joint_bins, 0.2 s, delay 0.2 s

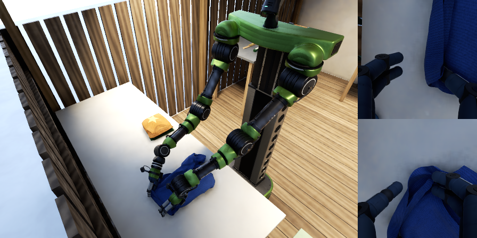R joints -10 31 53 43 -29 120, 781 -56 32, 41 11 -90, -70 -60 -39, 42, tips 0 -31 145, 12 29 146, -12 28 146. L joints -8 46 34 11 -82 6, 781 94 33, 59 -15 -79, -80 -11 -58, 41, tips 0 29 145, 12 -29 147, -12 -29 146. Torso joints 658. Base. Camera 1004 590 1134, -43 -62 -66, -79 61 -5

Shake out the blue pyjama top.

131 125 144 129 119 121 244 128 119 128 128 140 128 128 147 123 131 121 152 135 120 135 255 128 148 123 128 118 128 128 115 128 128 128 128 128
